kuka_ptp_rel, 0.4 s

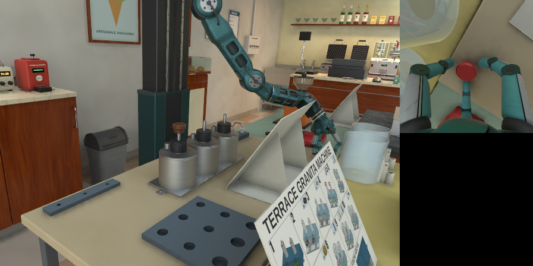R joints -45 32 47 -45 -46 -116, 519 330 823, 19 1 -98, -98 -6 -19, 57, tips 0 -37 152, 32 19 153, -32 18 152. Torso joints 759. Base. Camera 748 -948 1246, -55 78 -29, 81 59 5

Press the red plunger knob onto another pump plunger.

PTP_REL {A1 0.01, A2 -0.07, A3 0.10, A4 0.03, A5 -0.02, A6 -0.04}
GRIP(40.6)
SET_thumb({thumb_x 0.0, thumb_y 6.7, thumb_z 0.0})
SET_index({index_x -6.2, index_y -3.6, index_z 0.0})
SET_middle({middle_x 4.9, middle_y -2.5, middle_z 0.0})
